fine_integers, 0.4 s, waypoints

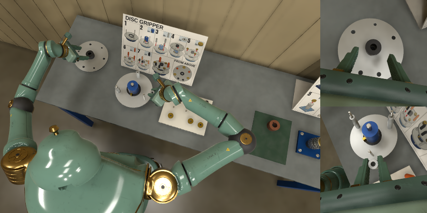R 444 -147 1045, 24 52 -82, 90 -44 -1, 19. L 661 270 934, 43 -40 -81, -70 -71 -2, 65. Base. Camera 106 -219 2007, 28 3 -96, 13 -99 1
44365,-14724,104531,-23093,-14326,-7171,1864,66054,27033,93446,25808,-10693,8509,6500,0,0,0

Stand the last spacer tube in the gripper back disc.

44651,-12523,105258,-22854,-14600,-7226,962,66044,27039,93448,25800,-10694,8512,6500,5,13,0
